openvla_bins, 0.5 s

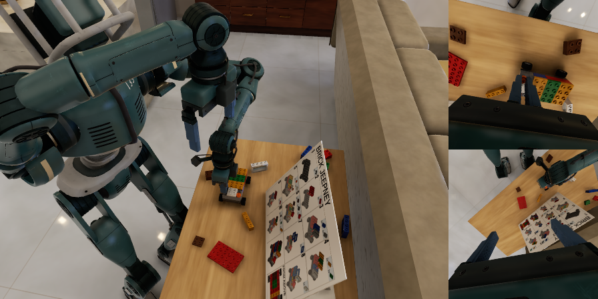R -23 -45 649, 3 71 70, 56 -59 58, 110. L 0 128 1076, 3 71 70, 23 -69 69, 9. Base. Camera 929, -3 -71 -70

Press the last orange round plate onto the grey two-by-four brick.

128 128 128 128 128 128 255 130 134 133 128 128 128 15 128 128 128
